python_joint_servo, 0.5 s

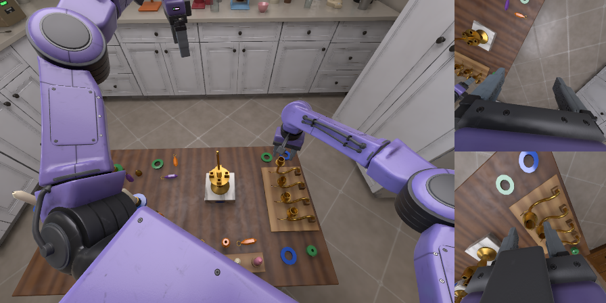R joints 95 0 69 61 -51 -91 77, 564 28 181, 3 -6 -100, 14 -99 6, 51. L joints 134 37 39 43 -7 -128 0, 580 460 487, 0 0 -100, 64 77 0, 94. Torso joints 760. Base. Head 29 54. Camera 114 35 746, 51 28 -81, 48 -88 0
right.servo_j([1.665, 0.001, 1.199, 1.062, -0.889, -1.584, 1.352])
right.gripper.move(0.051)
left.servo_j([2.340, 0.641, 0.681, 0.745, -0.118, -2.231, 0.000])
left.gripper.move(0.094)
torso.move(0.760)
base.move(0.000, 0.000, 0.000)
head.move(0.498, 0.948)

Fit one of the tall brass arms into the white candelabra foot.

right.servo_j([1.588, -0.030, 1.147, 1.001, -0.945, -1.492, 1.297])
left.servo_j([2.342, 0.642, 0.681, 0.747, -0.118, -2.230, 0.000])
head.move(0.497, 0.948)
